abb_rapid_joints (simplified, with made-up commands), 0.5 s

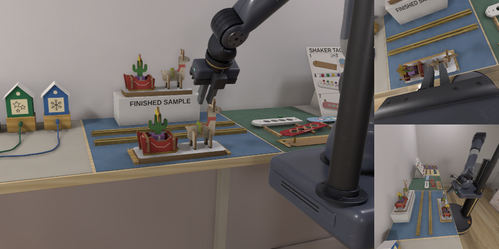R joints -58 17 115 132 -39 93, 346 262 164, 56 0 -83, 0 -100 0, 15. Torso joints 534. Base. Camera -540 629 371, 90 -32 -28, -33 -94 3
MoveAbsJ [-58.0,16.6,114.9,132.1,-39.3,93.5], v10, fine, tool0;
g_MoveTo 14.9;
Set_torso [534.3];
Set_base [0.0,0.0,0.0];

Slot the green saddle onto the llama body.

MoveAbsJ [-58.7,14.4,114.2,134.7,-41.7,90.7], v40, fine, tool0;
